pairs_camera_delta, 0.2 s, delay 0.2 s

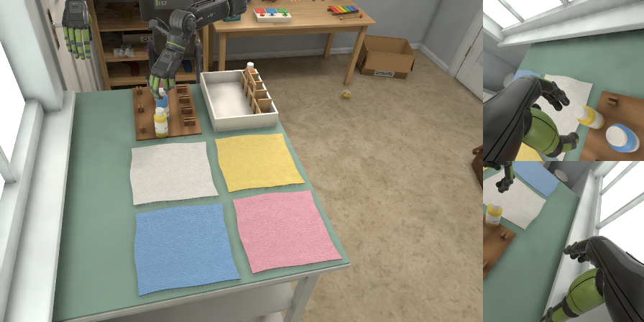R -500 -375 1213, -7 71 70, 18 70 -69, 96, tips 15 -12 123, 21 106 124, 4 106 125, -13 107 122, -28 104 102. L -252 -228 1211, -6 71 70, 45 -60 65, 43, tips 15 -18 124, 23 -76 125, 6 -76 125, -10 -40 66, -21 -40 60. Base. Camera 1682, 7 -71 -70

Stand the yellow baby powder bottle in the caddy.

R: position x=+1 y=+0 z=+0 thumb thumb_x=+0 thumb_y=+0 thumb_z=+0 | L: position x=-15 y=+25 z=+0 rotation rx=-0.3 ry=-1.5 rz=-1.4 grip=-1 thumb thumb_x=+0 thumb_y=+0 thumb_z=+0 index index_x=+0 index_y=+0 index_z=+0 middle middle_x=+0 middle_y=+0 middle_z=+0 ring ring_x=+0 ring_y=+0 ring_z=+0 little little_x=+0 little_y=+0 little_z=+0 | base forward=+0 left=+0 turn_left=+0.0
